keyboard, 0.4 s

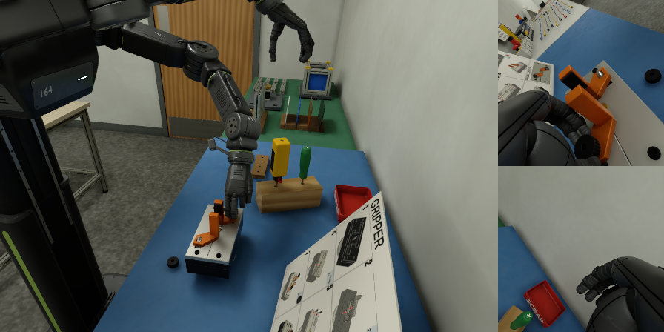R 97 130 726, 1 100 -1, 99 -1 13, 58, tips 12 4 105, 18 74 106, 3 75 106, -11 75 102, -23 77 91. L -27 460 556, 0 100 0, 7 0 100, 21, tips 14 -25 104, 20 -58 105, 5 -57 104, -8 -35 48, -18 -35 43. Base. Camera 570, 1 51 86, 100 -3 0

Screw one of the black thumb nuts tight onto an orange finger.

L> q21 z2 thumb 4 12 4 index 1 -7 1 middle 0 -6 2 little 0 1 0
